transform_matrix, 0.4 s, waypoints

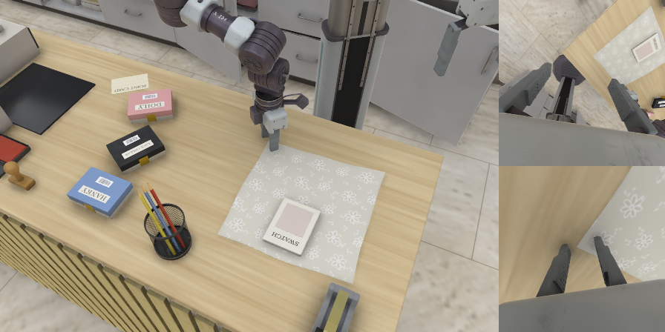R 326 -374 2, 3 0 -100, 98 21 3, 42. L 513 -55 342, 0 0 -100, 0 -100 0, 104. Camera 1023 -510 795, -62 7 -78, 16 99 -4
right matrix: -0.207 0.978 0.028 0.326 0.978 0.207 0.004 -0.374 -0.002 0.028 -1.000 0.002; gripper: 0.042
left matrix: 1.000 0.000 -0.002 0.513 0.000 -1.000 0.003 -0.055 -0.002 -0.003 -1.000 0.342; gripper: 0.104

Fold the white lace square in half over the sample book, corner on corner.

right matrix: -0.207 0.978 0.027 0.333 0.978 0.207 0.004 -0.372 -0.002 0.027 -1.000 -0.003; gripper: 0.002
left matrix: 1.000 0.000 -0.001 0.512 0.000 -1.000 0.001 -0.055 -0.001 -0.001 -1.000 0.342
